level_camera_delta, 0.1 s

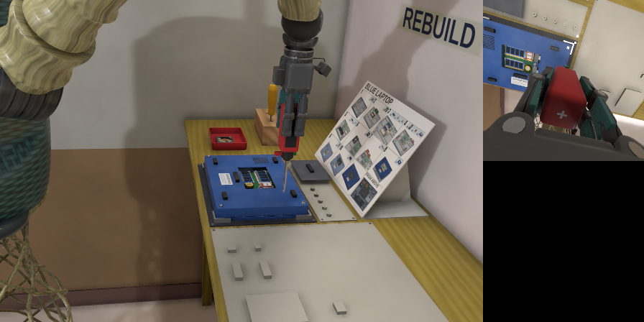R 130 366 1052, -1 100 1, 14 1 -99, 41. Camera 607, 2 40 92, 100 -5 0

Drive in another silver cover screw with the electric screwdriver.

R536499505501501499490
